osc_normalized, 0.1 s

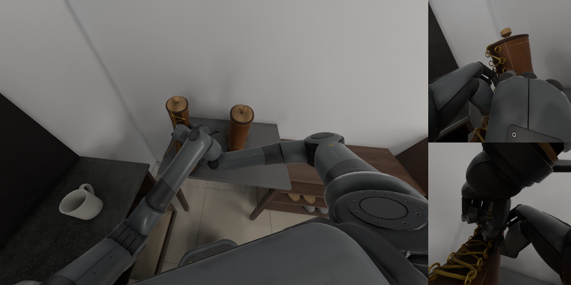R 625 -36 143, 78 54 -32, 47 -16 87, 0, tips 17 39 108, 24 50 109, 6 44 66, -13 42 58. L 611 1 143, 62 15 -77, -50 -67 -54, 0, tips 18 -39 108, 24 -49 109, 6 -44 67, -13 -42 60. Base. Camera 124 -20 629, 62 -17 -76, -27 -96 0

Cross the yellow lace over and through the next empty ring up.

[0.000, 0.000, 0.000, 0.000, 0.000, 0.000, 1.00, 0.000, 0.000, 0.000, 0.000, 0.000, 0.000, 0.000, 0.000, 0.000, 0.000, 0.000, 0.000, 0.000, 0.000, 0.000, 0.000, 0.000, 0.000, 1.00, -0.006, 0.018, 0.003, 0.000, -0.024, -0.002, 0.000, -0.001, 0.020, 0.000, 0.006, 0.014, 0.000, 0.000, 0.000]
